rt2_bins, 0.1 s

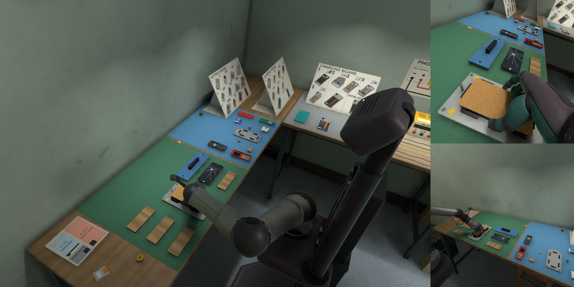R 521 45 39, 38 0 -92, 1 -100 0, 48, tips 16 4 125, 14 90 126, 6 44 67, -10 41 59, -21 41 53. Base. Camera 46 741 1012, 36 -70 -62, -87 -49 5

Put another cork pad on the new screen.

0 128 128 128 128 128 128 168 128 128 128 128 128 128 128 128 128 128 128 128 128 128 128 128 128 128
